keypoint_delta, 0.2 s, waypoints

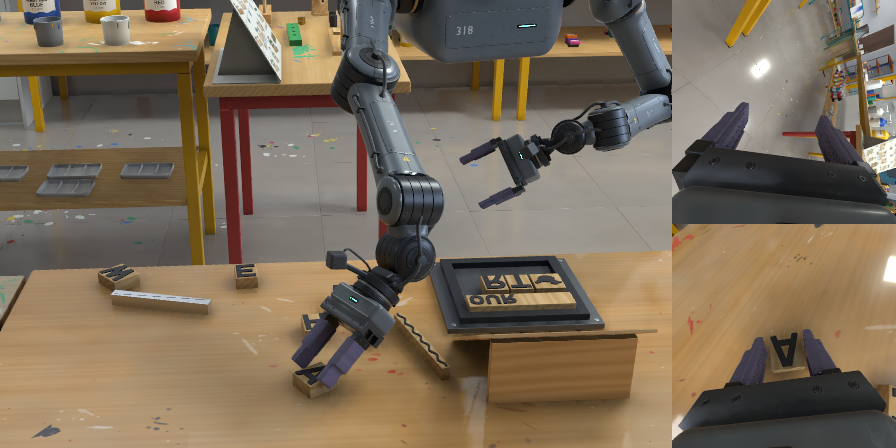R -35 727 1124, -63 62 -47, -60 0 80, 52. L 286 718 1811, -87 49 8, -33 -70 63, 94. Base. Camera 760, 0 41 91, 100 1 0

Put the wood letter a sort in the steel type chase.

R500500500488501516513501484 L500501501499501499500500497 B500500500
